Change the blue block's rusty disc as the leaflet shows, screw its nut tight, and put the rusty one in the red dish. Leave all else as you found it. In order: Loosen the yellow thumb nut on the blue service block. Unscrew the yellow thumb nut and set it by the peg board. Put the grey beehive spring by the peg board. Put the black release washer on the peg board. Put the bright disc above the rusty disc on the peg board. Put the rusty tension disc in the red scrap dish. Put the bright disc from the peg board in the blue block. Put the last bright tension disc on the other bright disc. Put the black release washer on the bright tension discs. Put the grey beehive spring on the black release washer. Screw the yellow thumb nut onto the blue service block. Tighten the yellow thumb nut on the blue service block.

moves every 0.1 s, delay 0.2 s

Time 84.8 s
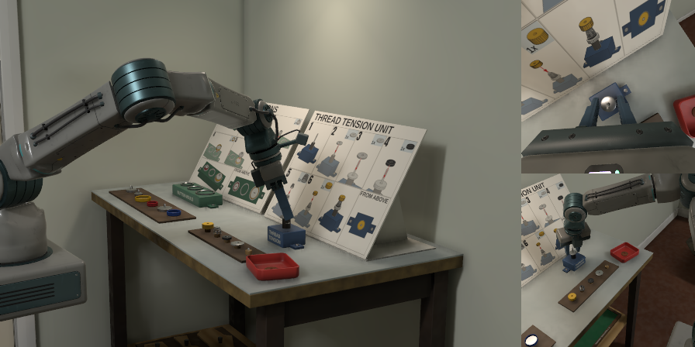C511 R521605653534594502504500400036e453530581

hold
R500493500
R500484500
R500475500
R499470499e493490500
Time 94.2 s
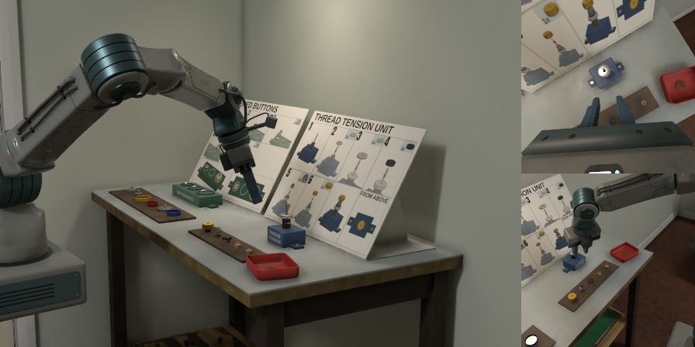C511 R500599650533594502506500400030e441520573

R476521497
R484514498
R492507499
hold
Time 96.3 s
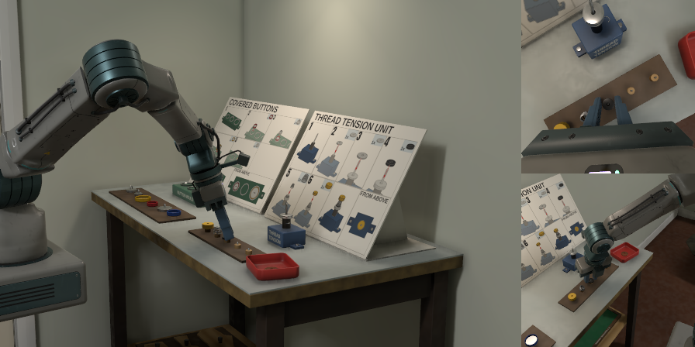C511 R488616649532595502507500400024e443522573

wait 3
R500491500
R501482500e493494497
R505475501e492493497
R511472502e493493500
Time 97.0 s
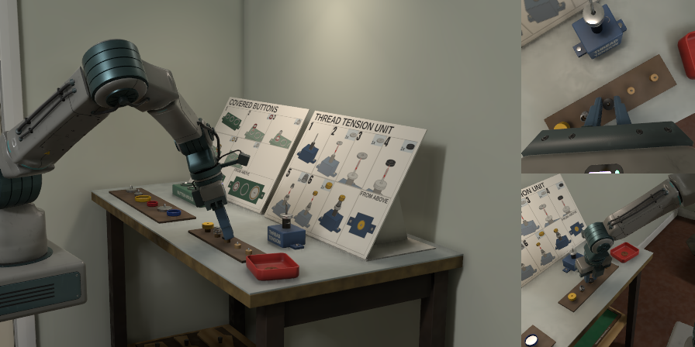C511 R488615649532595502507500400021e442521573

R521467503500501499500e496493503
R529465504500502499500e501496506
R536468505500502499500e507500510
R540474506e512504513
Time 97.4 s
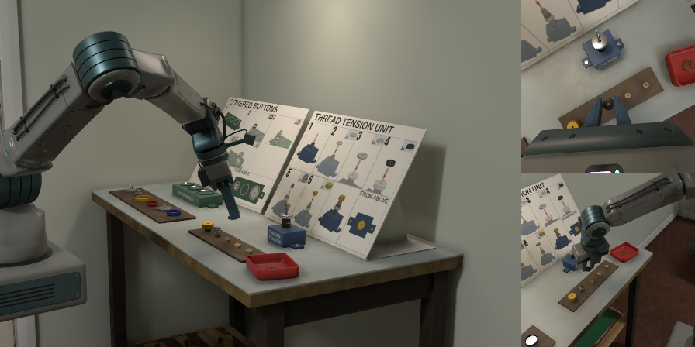C511 R495600650533594502506500400021e440518573

R540486506500501499500e516509514
R537498506
R528504504
R518504503
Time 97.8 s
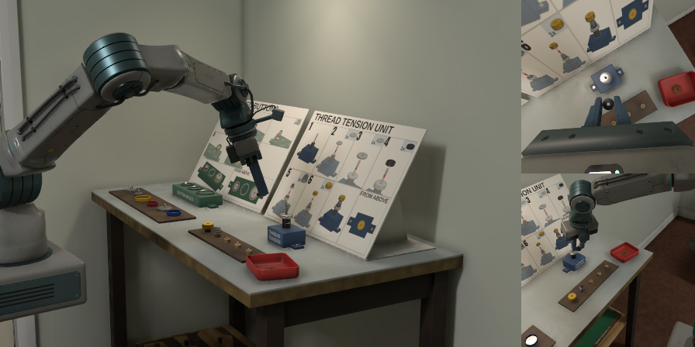C511 R509592652533594502504500400021e444520577

R508502501
hold
hold
R500500500
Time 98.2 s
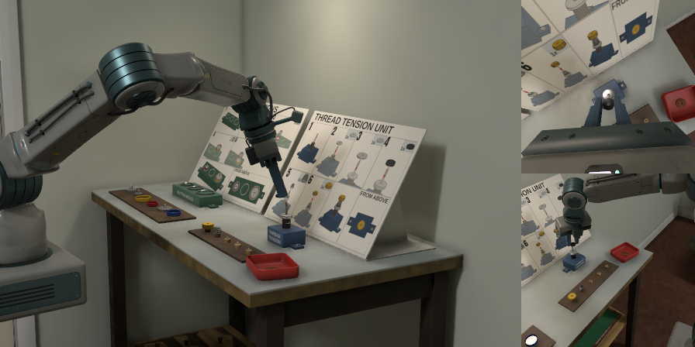C511 R518593653533594501504500400021e449523581

hold
R502501500
R504502500
R505502500
R505502500
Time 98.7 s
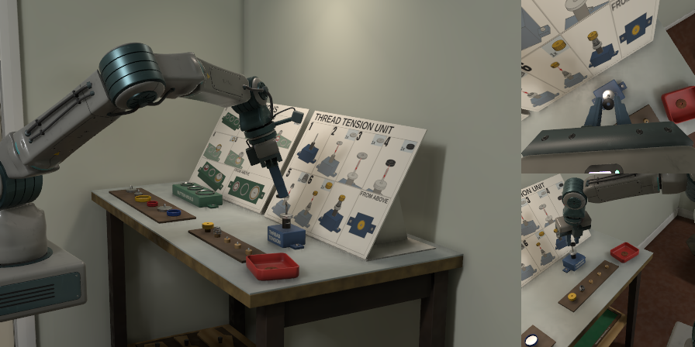C511 R518593653534594501504500400021e449524581

R505503500
R504504501
R502505501
R501506500
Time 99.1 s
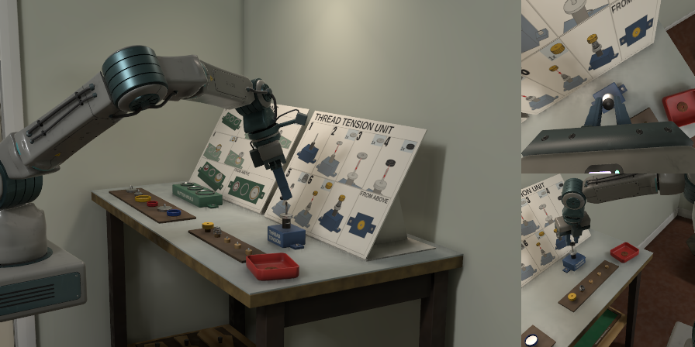C511 R521595653534594501504500400021e450525582

R500506500
R500506500
R500505500
R500506500
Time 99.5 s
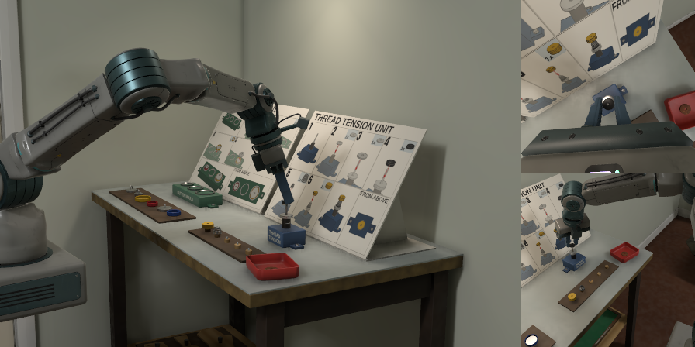C511 R521597653534594501504500400021e451526582

R500506500
R500506500e503505498
R500505500
R500505500
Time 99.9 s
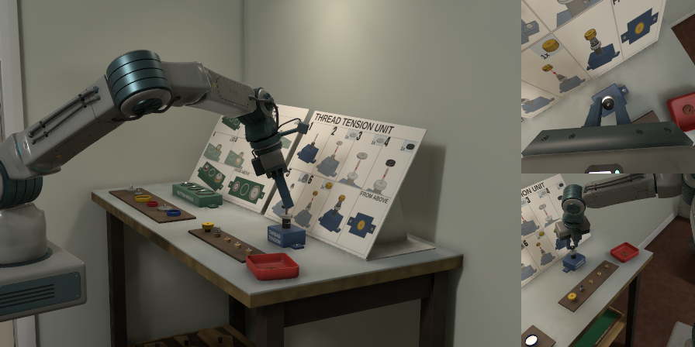C511 R521599653534594501504500400021e451526582

R500506500
R500506500
R500505500
hold
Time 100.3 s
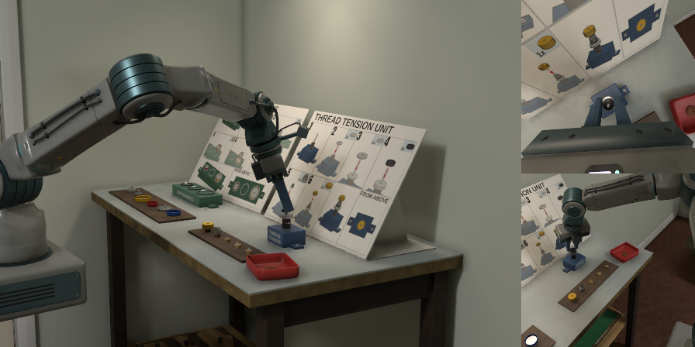C511 R521602653534594501504500400021e452528581

hold
R500501500500500500509
hold
hold
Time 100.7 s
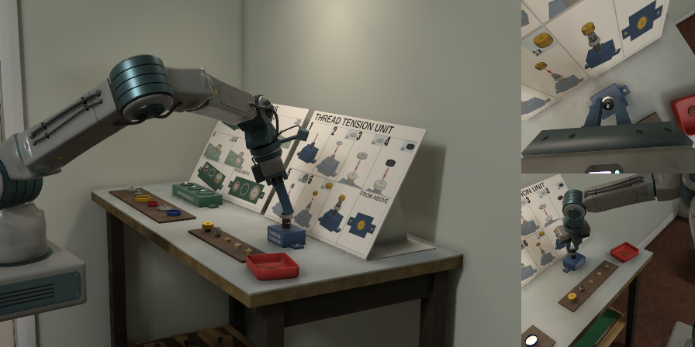C511 R521603653534594501504500400021e453528582

hold
R500497500
R500489500
R499480500
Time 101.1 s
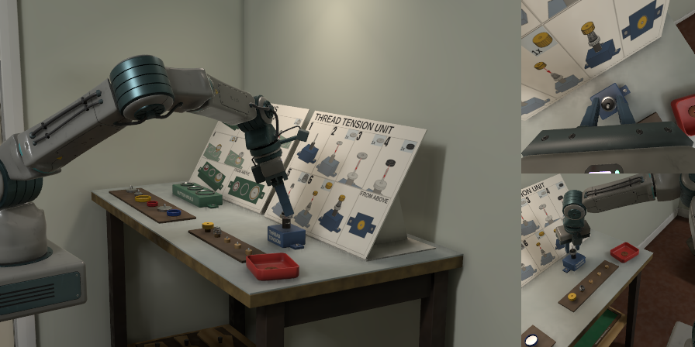C511 R521603653534594501504500400030e453528582

R497472500e492490499
R490471501500499500497e490488497
R473482504500497501500e486485494
R459496506500495501500e484485491
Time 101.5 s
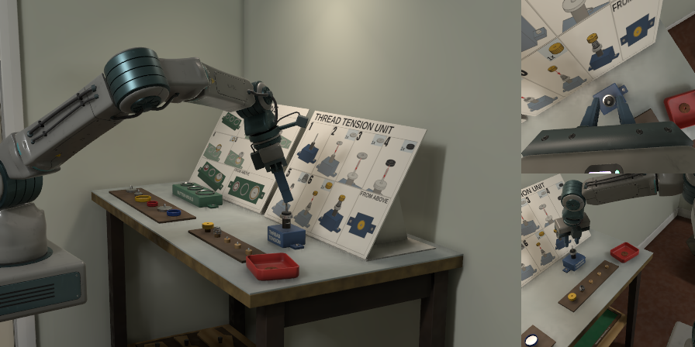C511 R520594653534594502504500400030e450525582

R454511507500494501500e487491490
R455521507500494501500e491495492
R455527508500494501500e494497494
R457527507500495501500e496498497
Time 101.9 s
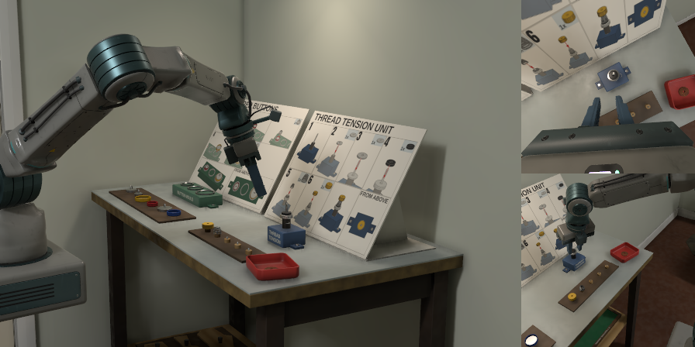C511 R503594656533594504512500401027e444520578

R461526506500496501500e499499500
R467523504e500499502
R477517503e501499503
R486510502e501500503
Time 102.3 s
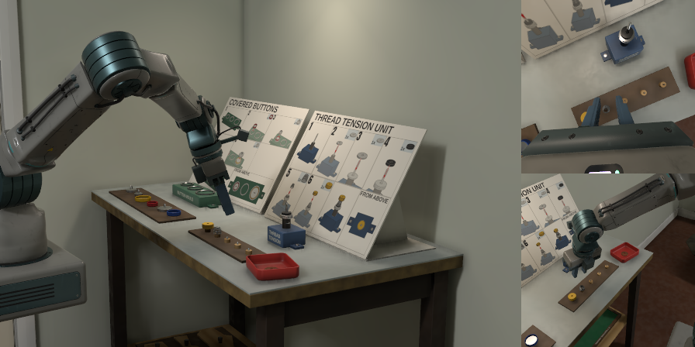C511 R486605659532595506518500402027e443519577

R493505502
R498501501
hold
hold
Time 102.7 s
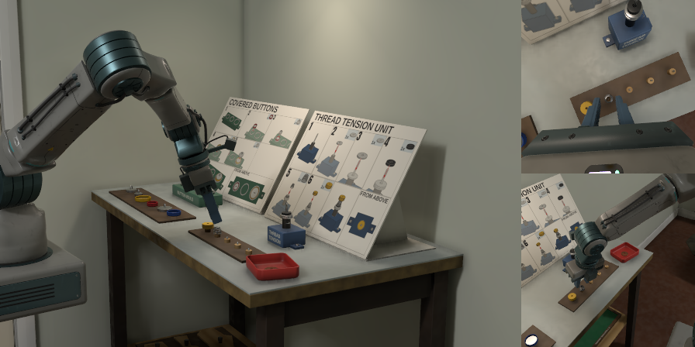C511 R481609660532595506518500402027e443518578

R502507500
R504514500
R504515500
R502512500
R500508500
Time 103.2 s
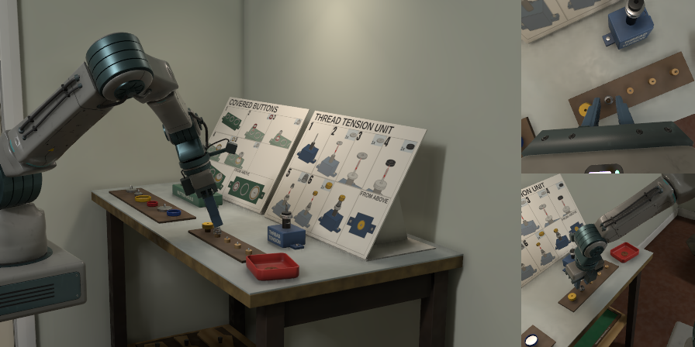C511 R481612660532595506518500402027e444519578

hold
R500501500
R500500500500500500497
hold
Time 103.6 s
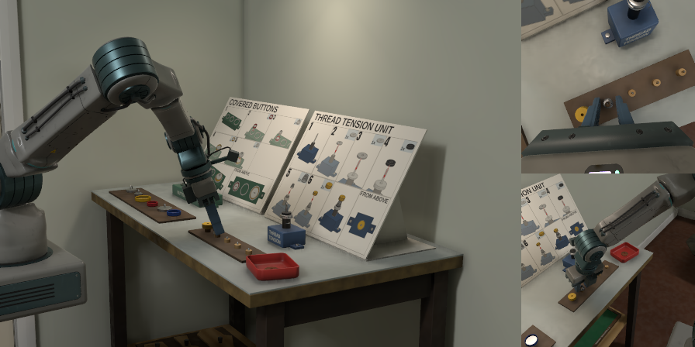C511 R482616659532595506518500402027e446521579

R500500500500500500497
hold
R500500500500500500497
hold
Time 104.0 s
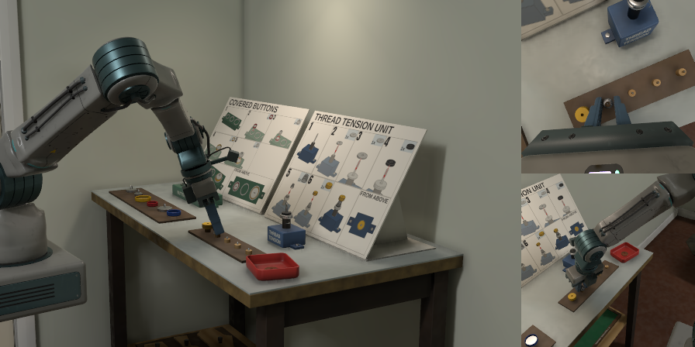C511 R482616659532595506518500402021e446521579

R500500500500500500497
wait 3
R500490500e497498497
R501480500
R508473498500501500500
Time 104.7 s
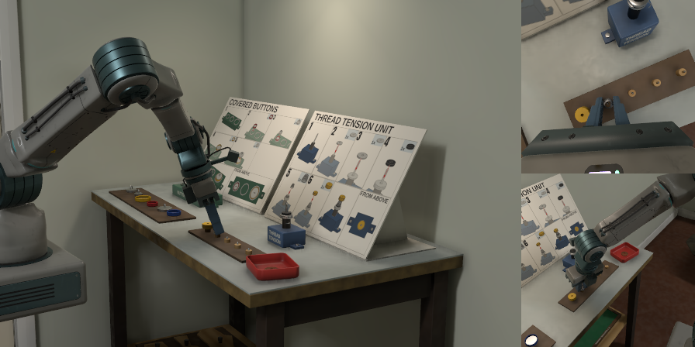C511 R482616659532595506518500402018e446521579

R518471496500503500500
R530468495500506499500e495495499
R538467493500507499500e499499501
R543470492500507499500e503501504
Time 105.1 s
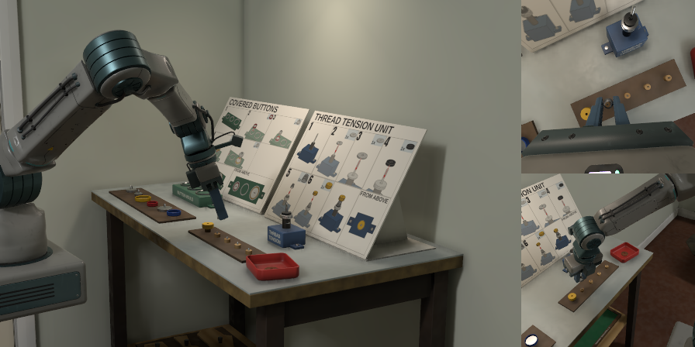C511 R487604658532595505515500401018e442517577

R545475492500507499500e506503506
R545487493500505499500e512509507
R542498493
R533503494
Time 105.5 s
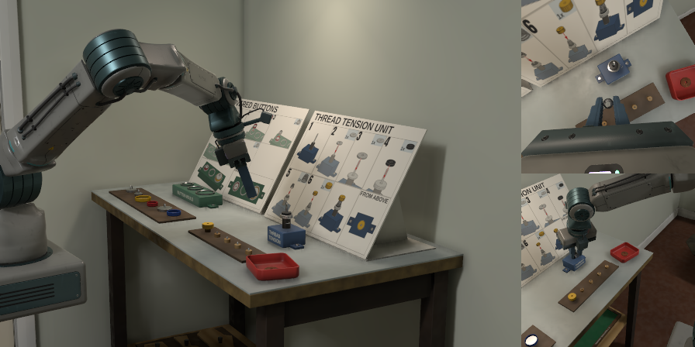C511 R503593656533594502506500400018e443518579

R521504496
R509502498
R503501499
hold
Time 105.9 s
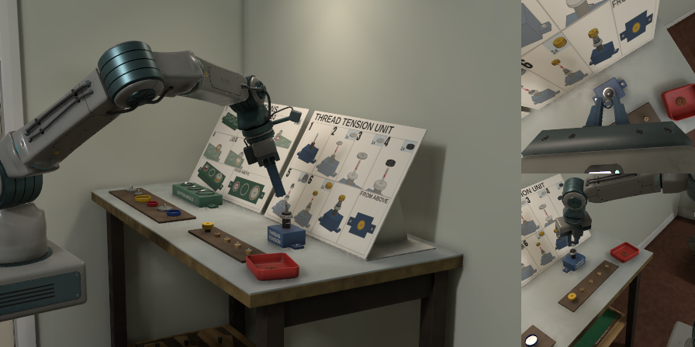C511 R517593653533594502504500400018e448523581

hold
hold
R502501500
R504502500
R505502500
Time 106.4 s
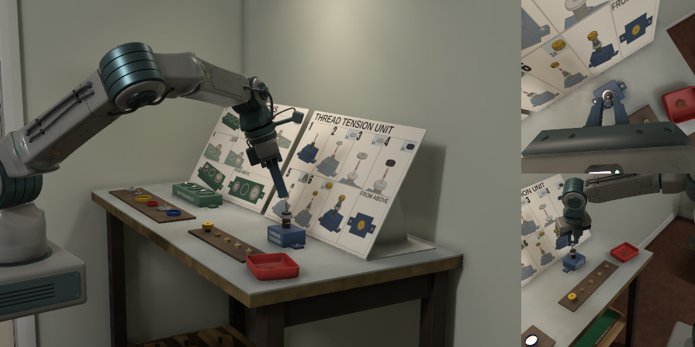C511 R518593653534594502504500400018e449523581

R505502500
R504504501
R503505501
R501505500
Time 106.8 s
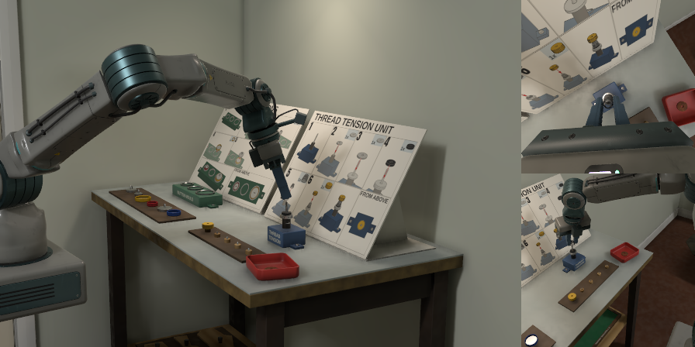C511 R520594653534594502504500400018e450524581

R500506500
R500506500
R500506501
R500506500
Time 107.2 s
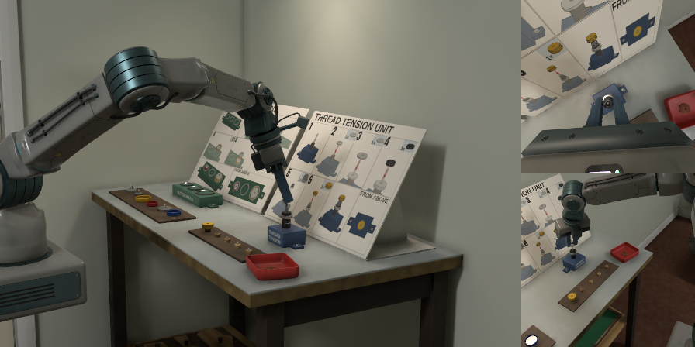C511 R521597653534594501504500400018e451525582

R500506500
R500506500e503506498
R500505500
R500505499
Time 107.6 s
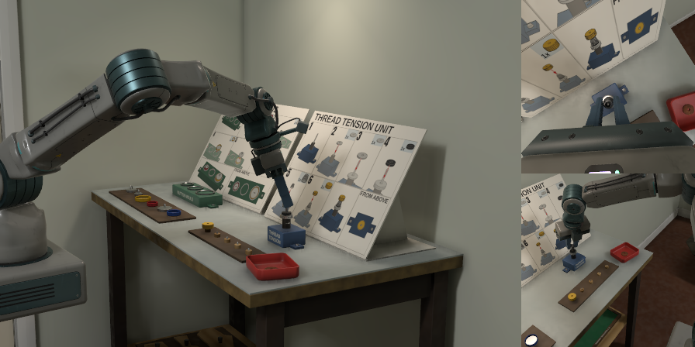C511 R521599653534594502504500400018e451526582

R500505500
R500504500
hold
hold
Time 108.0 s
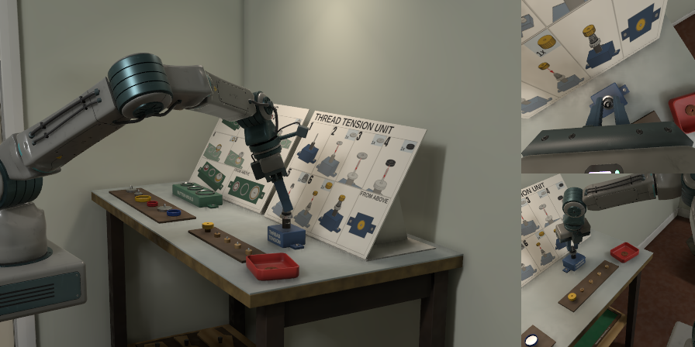C511 R521602653534594502504500400018e452528581

R500500500500500500509
hold
hold
hold
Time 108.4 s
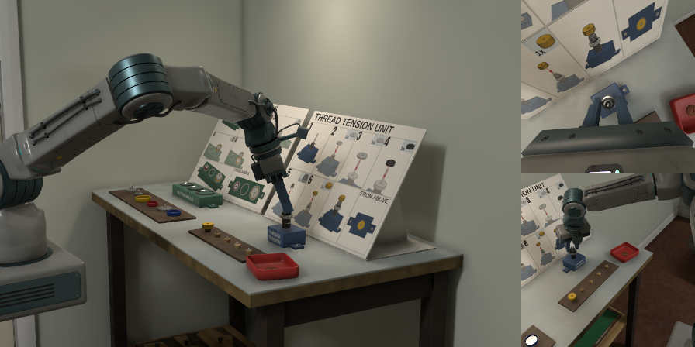C511 R521602653534594502504500400027e452528581

R500496500
R500487500
R497478501500500501500
R491472503500499502503
R479476508499498504508
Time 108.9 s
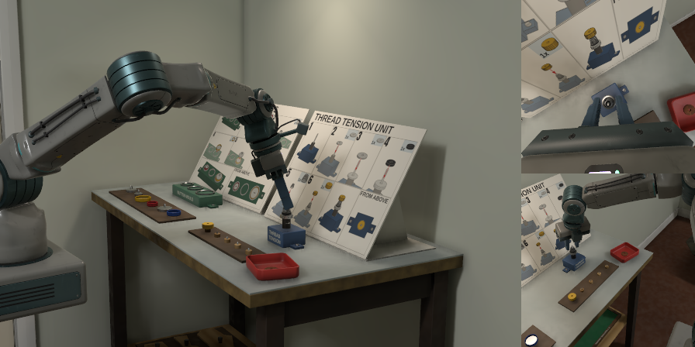C511 R521598653534594502504500400027e451527581

R463491514499496508500e496493502
R452507518498495512500e501500502
R450519518498495513500e505505504
R451524519498494513500
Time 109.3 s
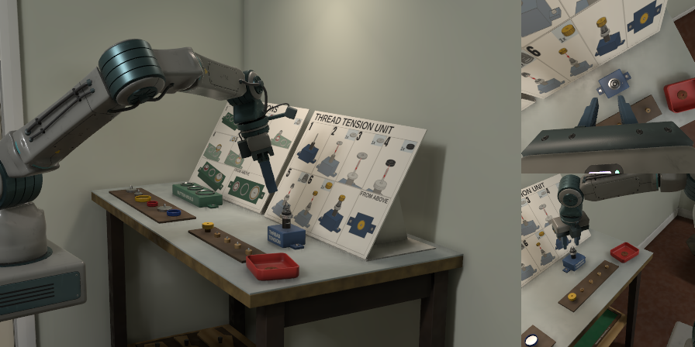C511 R509591658525597502508500400035e448522582

R451526519499494514500
R454526517499495512500
R458525515499497508500e510509508
R466522513499498505500
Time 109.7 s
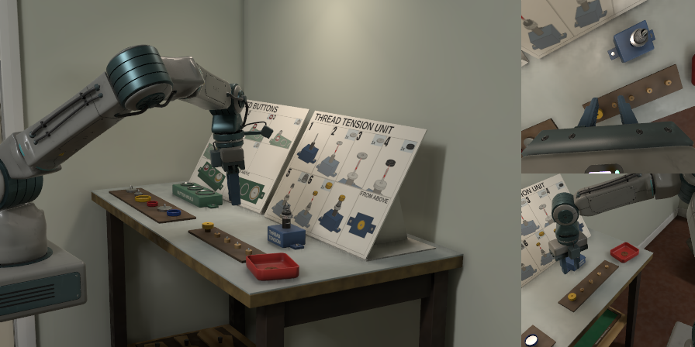C511 R486603666505600500517500402035e452525586

R477516509
R487510505
R494504502
hold
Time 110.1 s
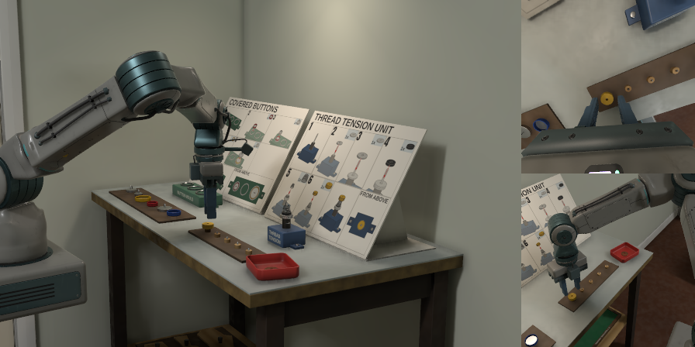C511 R476610670500600499519499402035e454527588

hold
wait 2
R500506500
R500512500
R500514500
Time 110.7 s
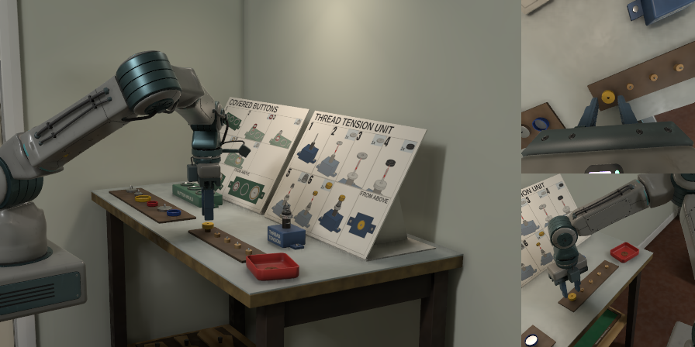C511 R475610670500600500519500402035e455527589

R500511500
R500507500
R500504500
R500501500
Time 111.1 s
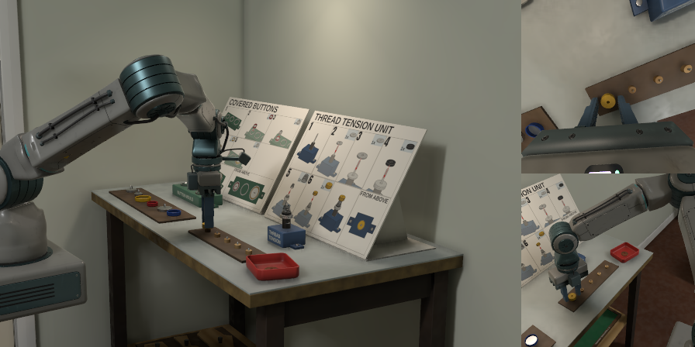C511 R475615670500600500519500402035e456529589

hold
R500499500500500500496
hold
R500500500500500500496
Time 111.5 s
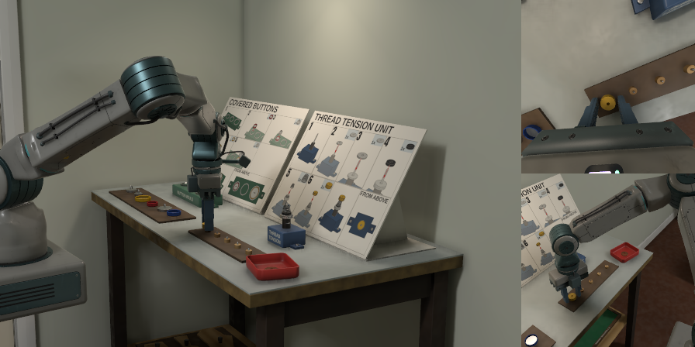C511 R475616670500600500519500402035e456529589

R500500500500500500496
R500500500500500500496
R500500500500500500496
hold
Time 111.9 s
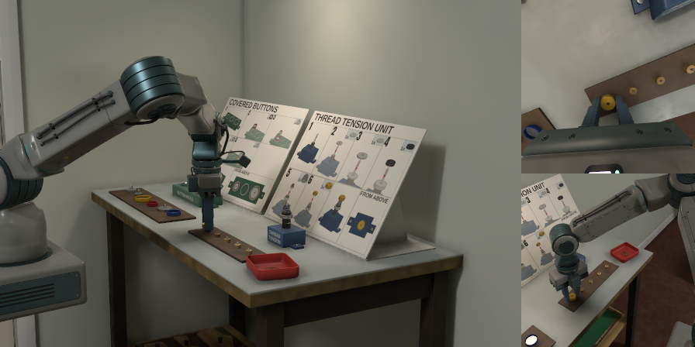C511 R475616670500600500519500402027e456529589

R500500500500500500496
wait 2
R500491500
R501481499500499500500
R508474496500497500500e494495493
R516473493500494500500
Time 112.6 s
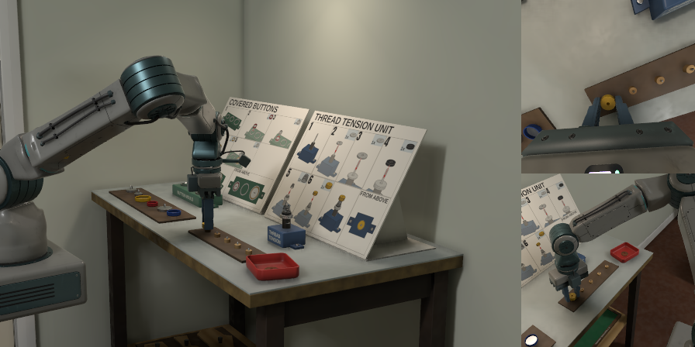C511 R475615670500600500519500402026e456528589

R527473488500489500500
R537473484500485500500
R542474481500483500500
R542475481500483500500e504510494
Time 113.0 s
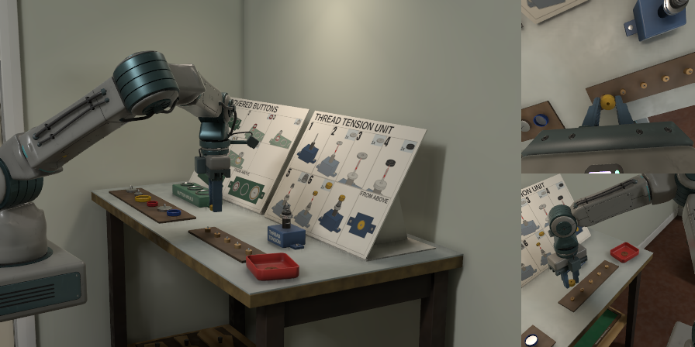C511 R481604667500600500528500404026e453527586

R542477481500483499500e506511497
R543483481500485499500
R542493481500491500500
R538501483
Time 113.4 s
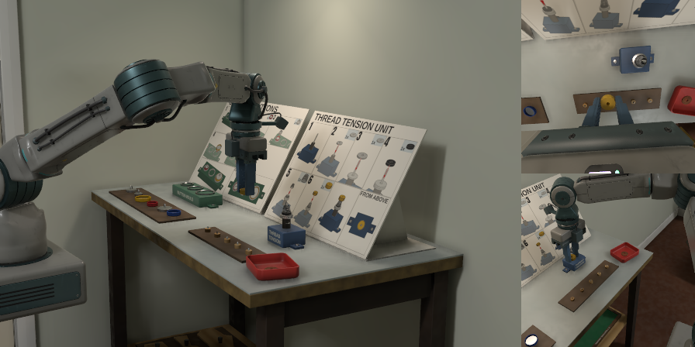C511 R499593659500600500551500414026e455531583

R529505487
R519504492
R509502496
hold
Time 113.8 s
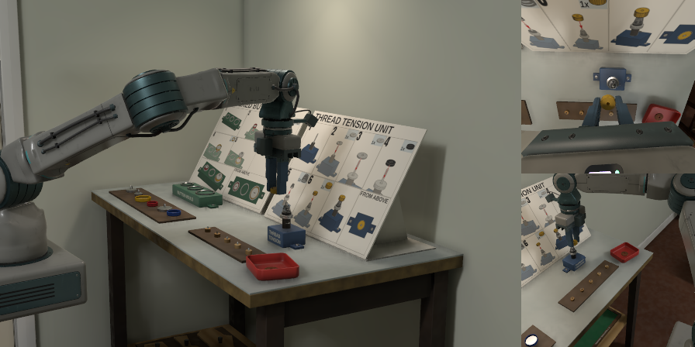C511 R515592652499600501558501419026e458535585

hold
hold
hold
R501502501
R502503503
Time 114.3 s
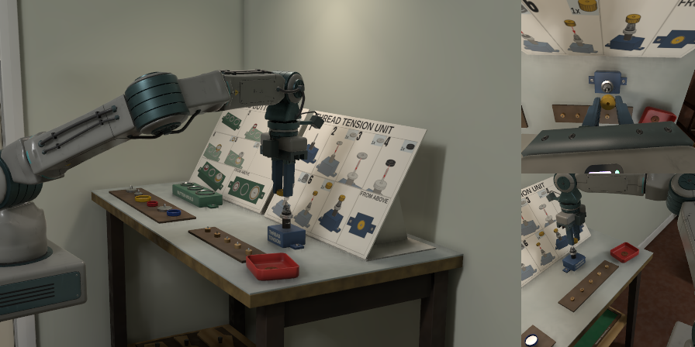C511 R517592651499600500558501418026e459536586

R503504504
R503504503
R503504502
R503504502e503506502
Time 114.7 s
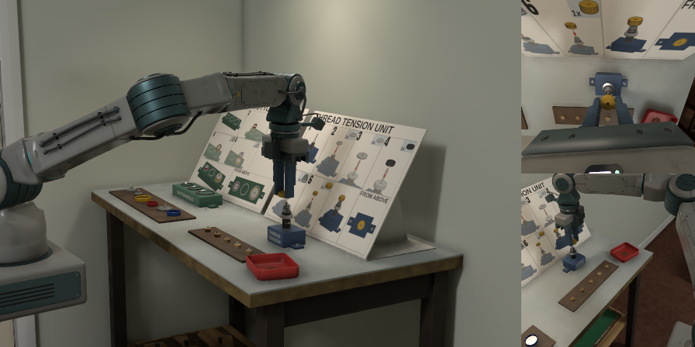C511 R518594652499600500558501419026e459536587

R502505502
R501506501
R500506501
R500506500
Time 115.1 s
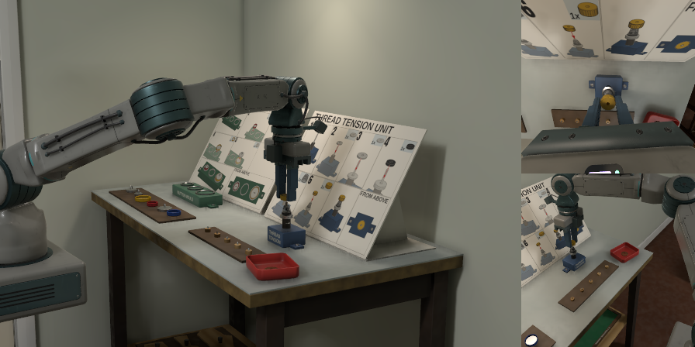C511 R519596653499600500558501418026e460538588

R500504500
hold
hold
R500501500500523500492
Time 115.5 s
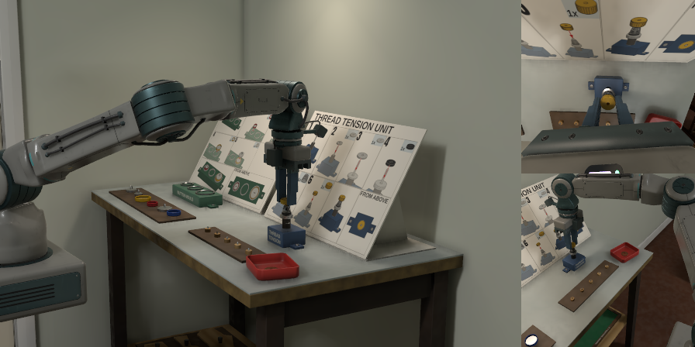C511 R519598653499600500558501418026e461539588

R500501500500546500500e497490503
R500501500500556501500
R500501500500556501500e496488505
R500501500500557501500
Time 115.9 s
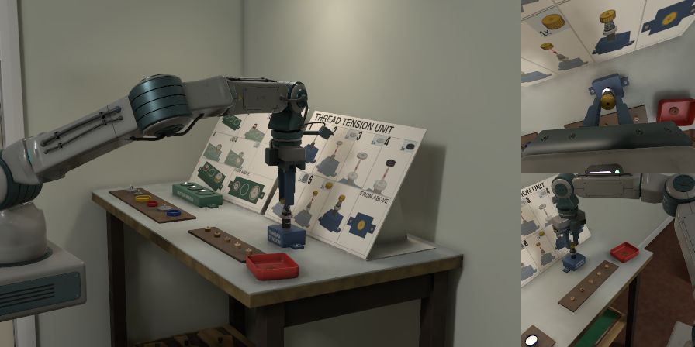C511 R519598653500600500519500402026e460537588

R500501500500557501500e495487506
R500501500500557501500
R500502500500557501500e495488507
R500502500500557501500
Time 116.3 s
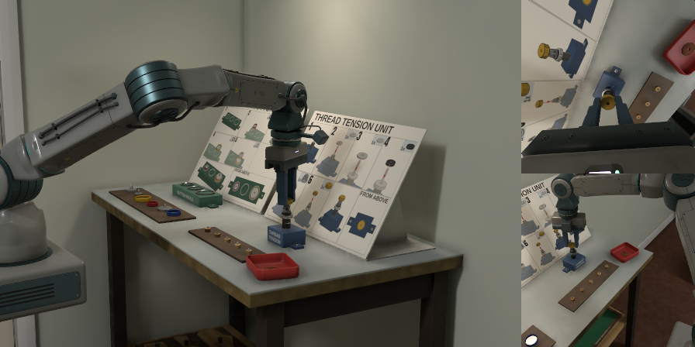C511 R519598653500600500440500420026e458531591

R499502500500557501500
R499502500500557501500e495488510
R499502500500556502500
R499502500501556502500
